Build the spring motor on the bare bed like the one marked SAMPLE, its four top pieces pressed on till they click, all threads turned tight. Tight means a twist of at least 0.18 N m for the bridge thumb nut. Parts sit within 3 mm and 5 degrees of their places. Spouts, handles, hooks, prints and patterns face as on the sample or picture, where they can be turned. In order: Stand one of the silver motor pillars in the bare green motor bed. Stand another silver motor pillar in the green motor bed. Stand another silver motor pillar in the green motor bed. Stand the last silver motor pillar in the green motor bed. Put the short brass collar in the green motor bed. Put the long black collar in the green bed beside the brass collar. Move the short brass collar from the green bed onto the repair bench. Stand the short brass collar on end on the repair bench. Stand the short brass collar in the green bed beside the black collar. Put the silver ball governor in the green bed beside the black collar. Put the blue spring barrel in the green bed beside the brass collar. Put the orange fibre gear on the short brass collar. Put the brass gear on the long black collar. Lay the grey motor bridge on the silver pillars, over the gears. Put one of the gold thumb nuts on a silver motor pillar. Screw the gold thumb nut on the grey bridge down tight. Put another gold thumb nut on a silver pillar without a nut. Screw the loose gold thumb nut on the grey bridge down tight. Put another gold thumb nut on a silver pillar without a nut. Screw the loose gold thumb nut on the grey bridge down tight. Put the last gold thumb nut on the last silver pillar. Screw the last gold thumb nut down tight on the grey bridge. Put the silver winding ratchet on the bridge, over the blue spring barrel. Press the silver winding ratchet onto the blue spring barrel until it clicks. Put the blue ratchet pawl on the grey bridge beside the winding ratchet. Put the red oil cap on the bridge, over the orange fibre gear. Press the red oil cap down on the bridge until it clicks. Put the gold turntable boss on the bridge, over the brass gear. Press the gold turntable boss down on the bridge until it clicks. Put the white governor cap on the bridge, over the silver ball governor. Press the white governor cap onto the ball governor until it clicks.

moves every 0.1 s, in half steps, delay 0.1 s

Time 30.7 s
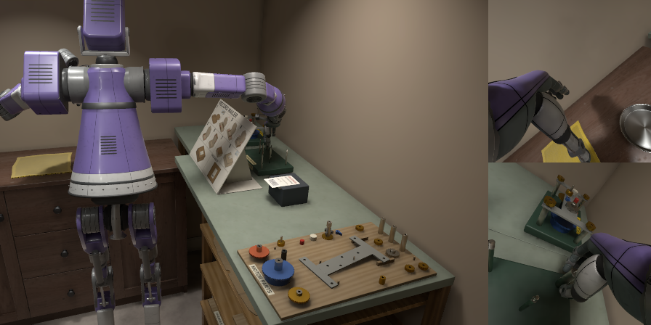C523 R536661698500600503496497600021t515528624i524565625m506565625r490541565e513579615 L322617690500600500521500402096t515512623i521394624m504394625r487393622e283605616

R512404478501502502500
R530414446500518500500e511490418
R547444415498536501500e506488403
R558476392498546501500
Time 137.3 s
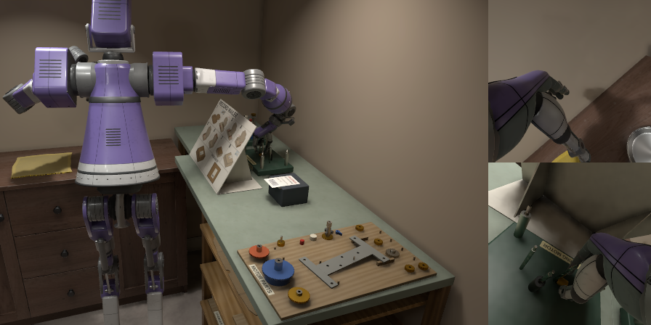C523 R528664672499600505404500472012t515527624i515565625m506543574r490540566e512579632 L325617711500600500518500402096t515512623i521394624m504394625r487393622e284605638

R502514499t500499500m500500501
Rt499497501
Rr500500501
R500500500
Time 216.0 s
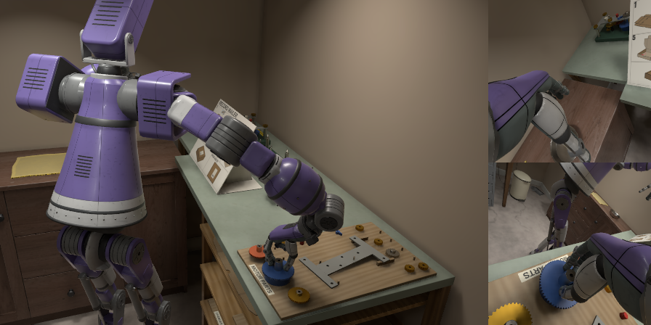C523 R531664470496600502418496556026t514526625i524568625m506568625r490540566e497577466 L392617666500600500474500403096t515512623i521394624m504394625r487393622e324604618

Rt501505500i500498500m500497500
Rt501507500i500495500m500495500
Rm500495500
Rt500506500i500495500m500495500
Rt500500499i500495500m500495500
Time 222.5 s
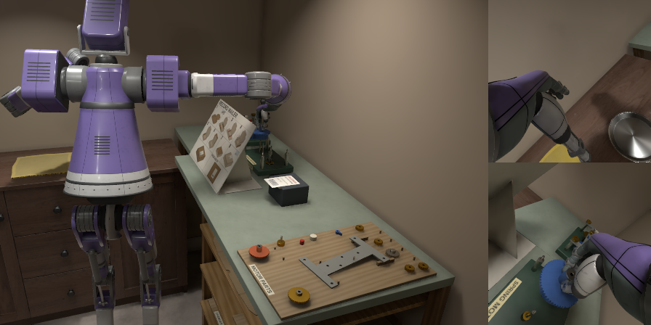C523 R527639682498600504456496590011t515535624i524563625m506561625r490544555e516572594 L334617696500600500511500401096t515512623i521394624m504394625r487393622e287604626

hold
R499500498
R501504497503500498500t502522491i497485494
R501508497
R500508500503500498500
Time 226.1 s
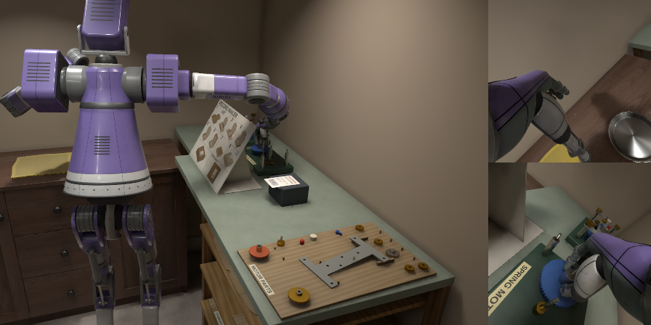C523 R527659682500600506456495590024t515528624i524569625m506566625r490542557e515577601 L334617696500600500511500401096t515512623i521394624m504394625r487393622e287604626

R500496500t500502500i500497500m500497500r500499506
R500478500t500501500m501500500
R501458494t501507498i499497499m500497499r500500501
R509434473500494500500t500501500i500498500m500499500r500500501
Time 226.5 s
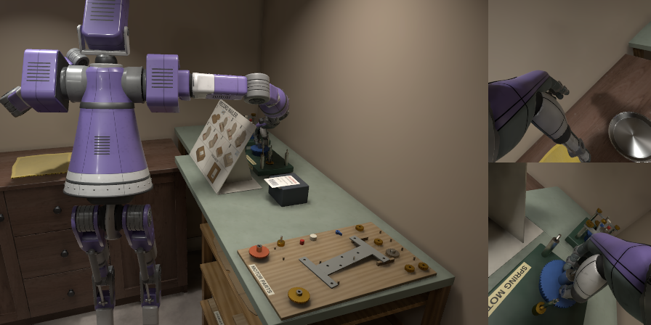C523 R527658682499600506456495590024t515528624i524568625m506566625r490540565e515576600 L334617696500600500511500401096t515512623i521394624m504394625r487393622e287604626

R517426447497484499500t500505499i499497499m500497499r500500499
R530446416497474499500t501512497i499493499m500494498r500500498
R536478391494464499500t502522492i499489497m500489496r500500497
R540500377496460500500t500498501i500501501m500501501r500500501
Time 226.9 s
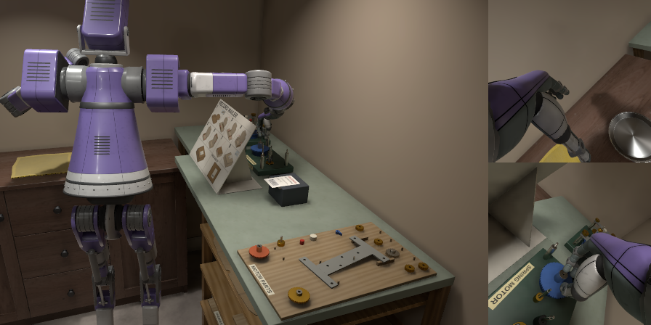C523 R530646675500600505450496586017t515532623i523565625m506564625r490540565e516571591 L334617696500600500511500401096t515512623i521394624m504394625r487393622e287604626

R535506378496460500500t499487504i501505502m500505503
R527510376496464500500m500507503e497500457
R519510371494466499500e496498451
R510510372497464499500m500501500e493494450
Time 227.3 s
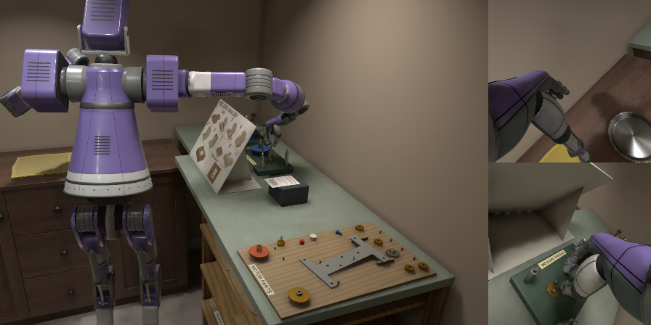C523 R538645647500600502426498568017t515531624i524564626m506564625r490540566e515569581 L334617696500600500511500401096t515512623i521394624m504394625r487393622e287604626

R506510368498462501500t500499500e489494448
R499510372499460503500e489504448
R493510370500456504500
R488510369502454503500
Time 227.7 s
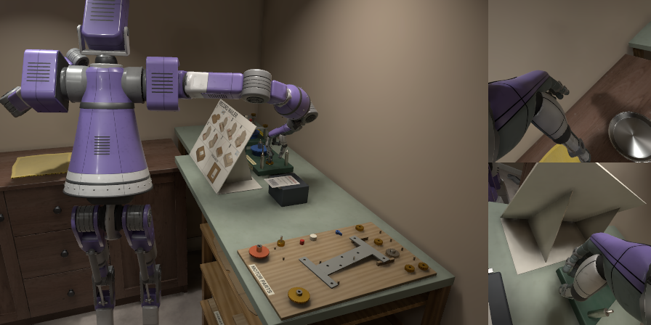C523 R539647621499600501411499547020t515529625i524565626m506565625r490540566e513568570 L334617696500600500511500401096t515512623i521394624m504394625r487393622e287604626

R485510373502456503500
R483510384500462504500
R484508402500468504500
R488506430501478502500
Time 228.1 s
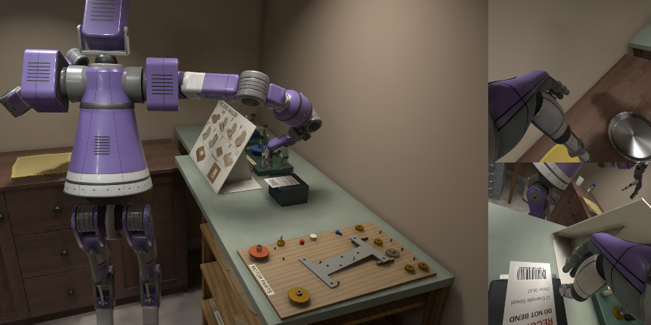C523 R536649595496600502402496518021t515529625i524565626m506565625r490540566e510567560 L334617696500600500511500401096t515512623i521394624m504394625r487393622e287604626

R492504456501486502500
R497502480
hold
hold
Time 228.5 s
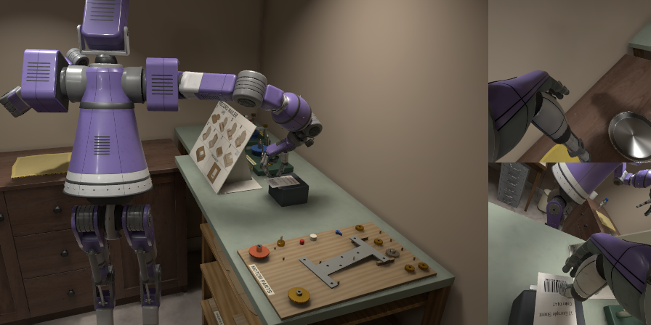C523 R534650584494600503400494506021t515529625i524565626m506565625r490540566e508567555 L334617696500600500511500401096t515512623i521394624m504394625r487393622e287604626

R500500500
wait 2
B499500497
B497499487
B495498472
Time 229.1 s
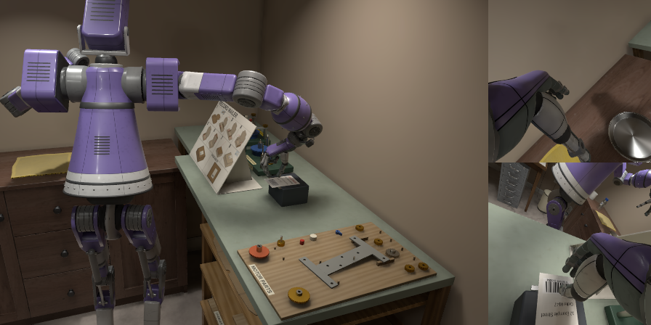C523 R534650583494600503400494507021t515529625i524565626m506565625r490540566e508567555 L334617696500600500510500400096t515512623i521394624m504394625r487393622e287604626

B493497458
B490497445
B488496435
B487496427
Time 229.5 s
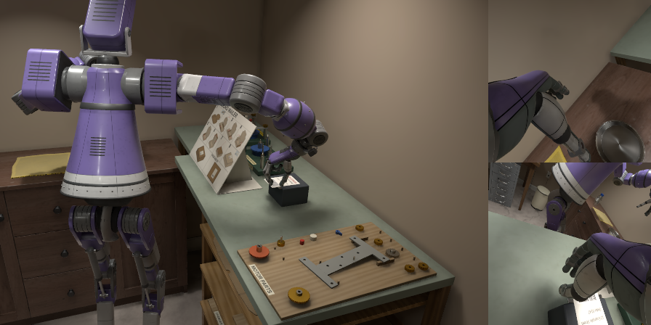C523 R535650562495600503402494520021t515529625i524565626m506565625r490540566e506567540 L352617699500600500497500400096t515512623i521394624m504394625r487393622e294604634

B486495424
B486496423
B486496423
B487496429
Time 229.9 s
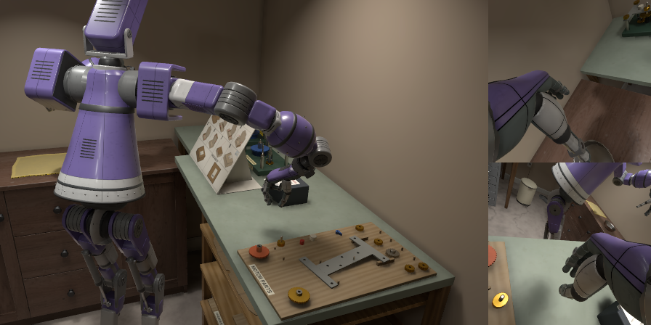C523 R531650525496600505409494540021t515529625i524565626m506565625r490540566e498567511 L381617699500600500476500403096t515512623i521394624m504394625r487393622e311604648

B488496436
B491497447
B493498459
B496498474
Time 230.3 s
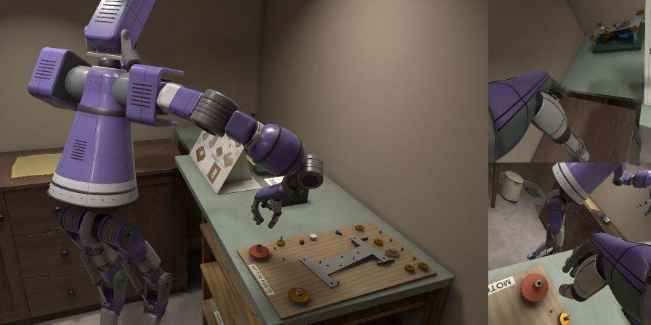C523 R521650497497600505417494556021t515529625i524565626m506565625r490540566e485567487 L404617694500600500459500409096t515512623i521394624m504394625r487393622e327604657

hold
hold
hold
hold
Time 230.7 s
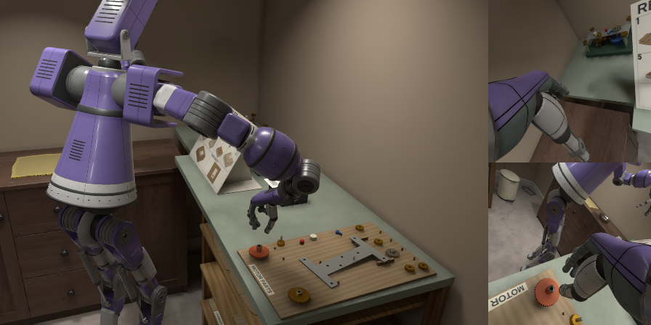C523 R519650493497600505419494558021t515529625i524565626m506565625r490540566e482567482 L408617693500600500456500410096t515512623i521394624m504394625r487393622e332604659

hold
hold
hold
hold
hold
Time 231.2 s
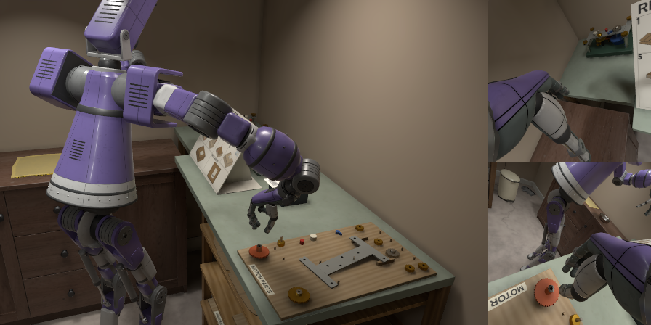C523 R519650493497600505419494558021t515529625i524565626m506565625r490540566e482567482 L408617693500600500456500410096t515512623i521394624m504394625r487393622e331604659

R500516500497500499500
R499534498494500499500
R500542500496500500500
R500536500
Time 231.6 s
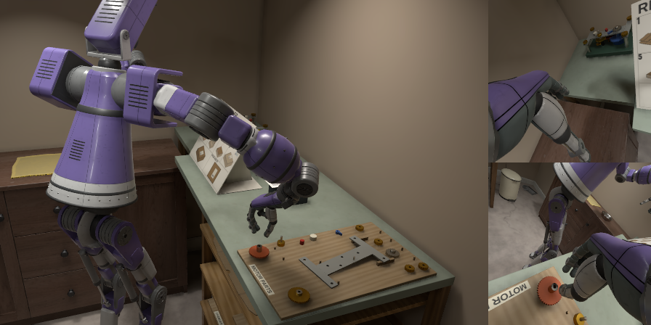C523 R519654492497600503419496558021t515529625i524565626m506565625r490540566e482568482 L408617693500600500456500410096t515512623i521394624m504394625r487393622e331604659

R500522500
hold
R500500500
hold
R500502500
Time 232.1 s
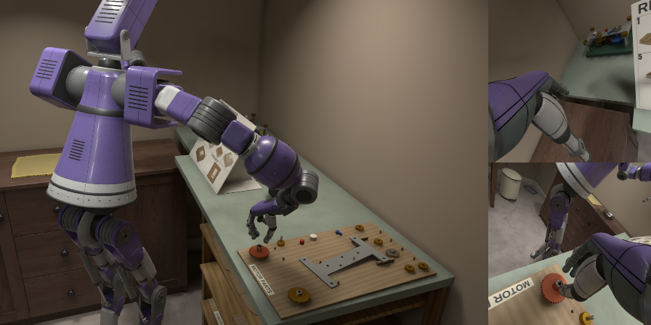C523 R519658492497600503419496558021t515529625i524565626m506565625r490540566e484571483 L408617693500600500456500410096t515512623i521394624m504394625r487393622e331604659

R500518500
R503534501499500498500e504524502
R503542501e501534502
R500538500e504532502
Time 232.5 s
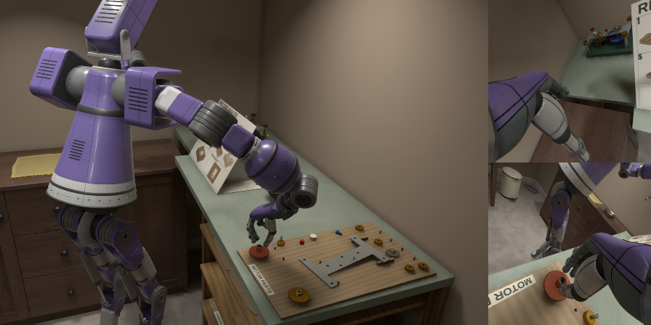C523 R519663493497600502419496558021t515529625i524565626m506565625r490540566e485573484 L408617693500600500456500410096t515512623i521394624m504394625r487393622e331604659

R499524498e504522502
hold
R500500500
Rt500503500i500496500m500497500
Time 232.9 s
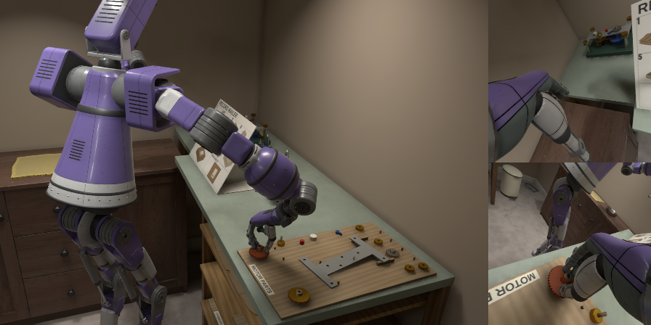C523 R519667492497600502419496558021t515529625i524565626m506565625r490540566e485578484 L408617693500600500456500410096t515512623i521394624m504394625r487393622e331604659

Rt500506500i500494500m500495500
Ri500494500m500495500
Rt500505500i500493500m500495500
Rt500501500i500493500m500495500
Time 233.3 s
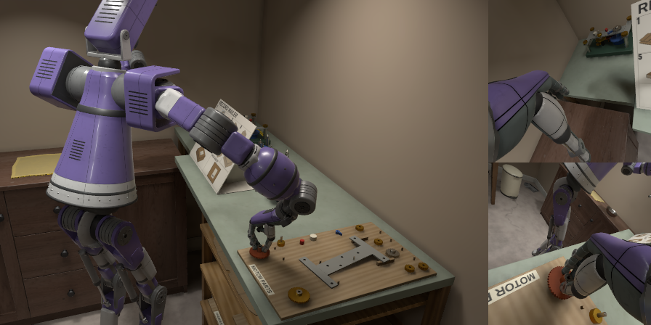C523 R519667492497600502419496558011t515533625i524560626m506560625r490540566e485578484 L408617693500600500456500410096t515512623i521394624m504394625r487393622e332604659

Ri500498499m500495500
Rm500494500
Rt500504499i499495499m500499499
Rt501511497i499492498m500498498r500500499
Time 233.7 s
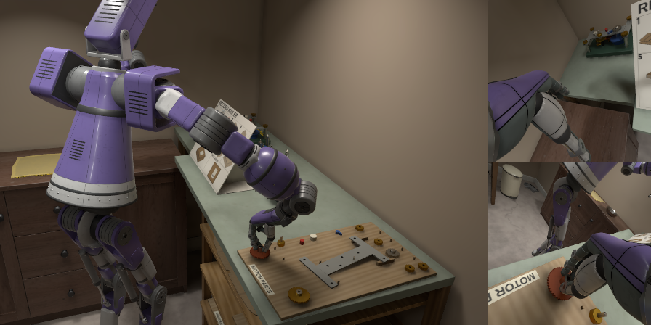C523 R519667492497600502419496558009t515532625i524557626m506555626r490540566e485578484 L408617693500600500456500410096t515512623i521394624m504394625r487393622e332604659

Rt501516495i498490497m500496497r500500497
Rm500495497
Rm499494497r500500497
Rt503514495r500500497
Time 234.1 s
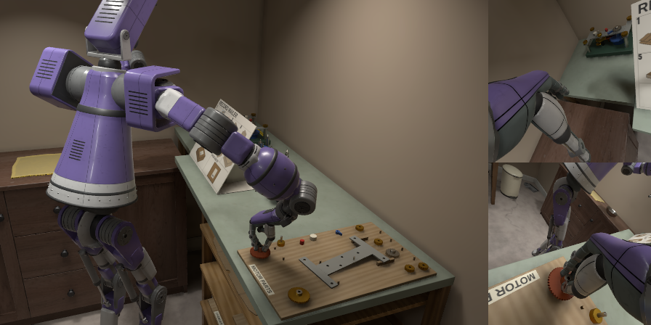C523 R519667492497600502419496558006t514534624i524555626m507556625r490540563e485578484 L408617693500600500456500410096t515512623i521394624m504394625r487393622e332604659

hold
Rr500500497
R500496500
R500478500t503514496i498491497r500501497
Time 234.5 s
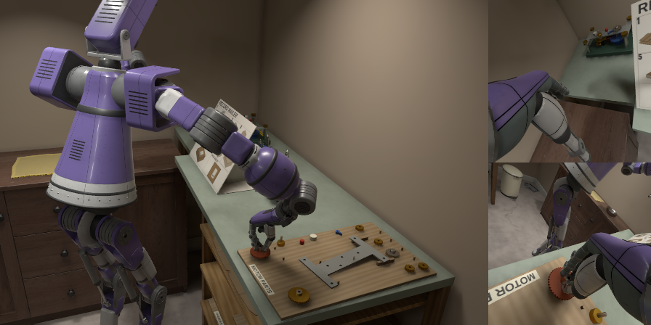C523 R519667492497600502419496558005t514535624i524555626m506556625r490540560e485578484 L408617693500600500456500410096t515512623i521394624m504394625r487393622e332604659

R503458505500502500500t503515496m500494497
R518446533500512500500r500501498
R535448568500522500500t503516495i497490496m500493497r500501498
R550458594500530500500t504518494i497489496
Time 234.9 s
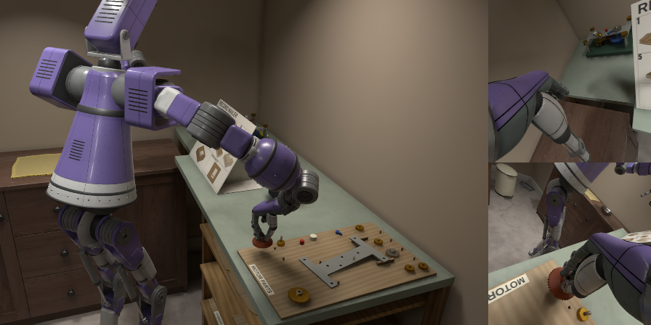C523 R521660495498600502421497561005t514535624i525555626m506556625r490541557e484574483 L408617693500600500456500410096t515512623i521394624m504394625r487393622e332604659

R559466607500534500500m500492497r500501499
R561470615501538502500m500492496
R559472612500538500500r500501500
R561472615502538499500
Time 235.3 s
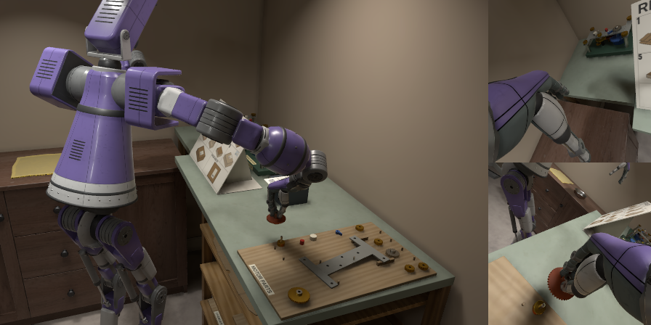C523 R533651519497600502440497580005t515535625i525555626m506555625r490543556e488572487 L408617693500600500457500410096t515512623i521394624m504394625r487393622e332604659

R561472615502538499500
R562472612502538499500
R563470614500538500500
R561470615500538500500
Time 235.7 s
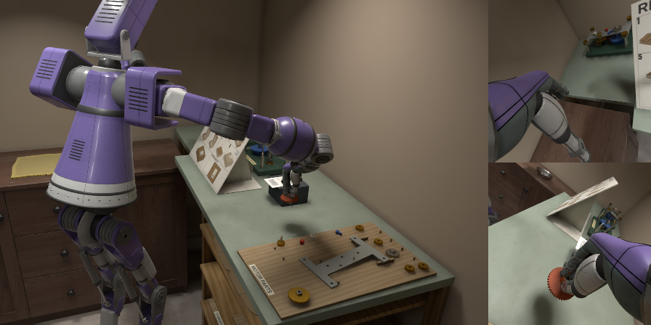C523 R546646542498600503463497593005t515535625i525555626m507555625r490543556e496572493 L408617693500600500456500410096t515512623i521394624m504394625r487393622e332604659

R558472610502536499500
R553476599501532497500
R545480581501528497500
R531486554500520500500
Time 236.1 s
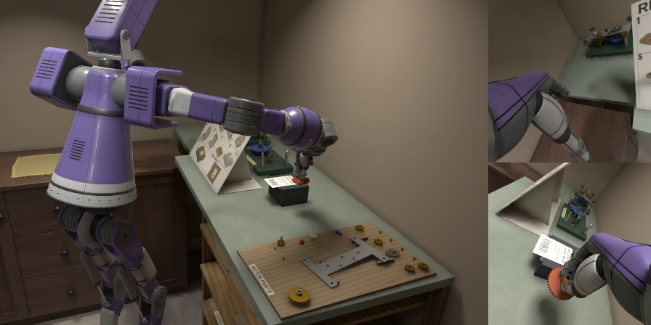C523 R557640564499600503486497599005t515535625i525555626m507555625r490543556e503573502 L408617693500600500456500410096t515512623i521394624m504394625r487393622e332604659

R517490532500512500500
R507496512
hold
hold
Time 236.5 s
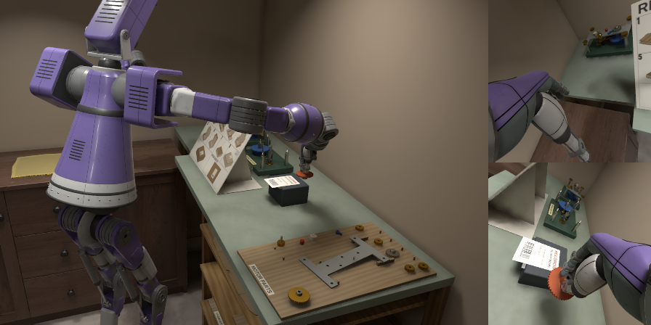C523 R561638570499600503493497600005t515535625i525555626m507555625r490543556e506573507 L408617693500600500456500410096t515512623i521394624m504394625r487393622e332604659

hold
B501500503
B502501513
R500500500 B505502528
B508504543
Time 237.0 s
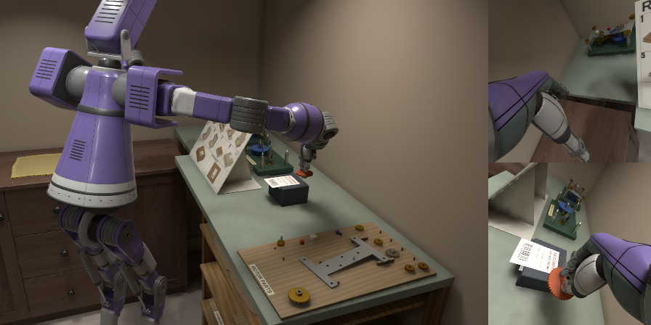C523 R561639572499600503492497600005t515535625i525555626m507555625r490543556e507573508 L406617694500600500458500409096t515512623i521394624m504394625r487393622e330604658

B510505555
B511506566
B513506574
B513506576
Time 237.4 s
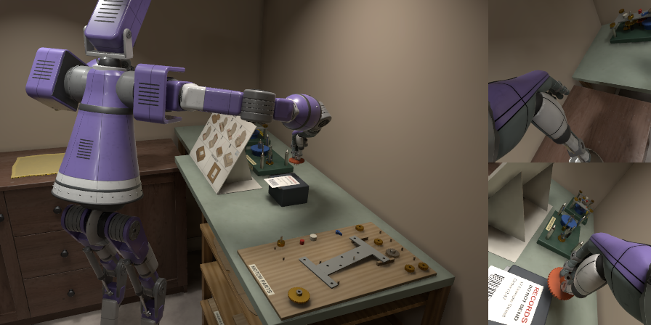C523 R557639601499600503477497597005t515535625i525555626m507555625r490543556e514573530 L387617699500600500472500404096t515512623i521394624m504394625r487393622e317604652

B513506577
B513507575
B512506569
B510505559
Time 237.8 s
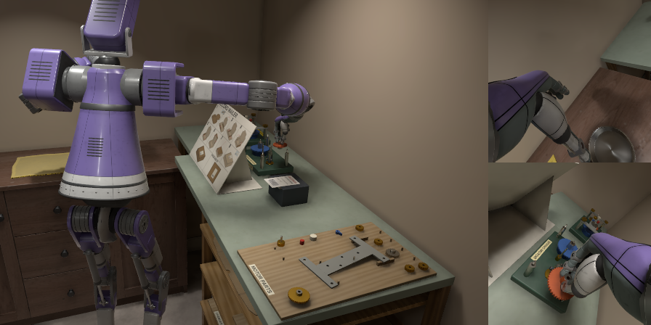C523 R543639646498600502454497589005t515535625i525555626m507555625r490543556e518573563 L354617700500600500495500400096t515512623i521394624m504394625r487393622e299604639

B509504550
B507503536
B504502520
Rt504518493i496488495
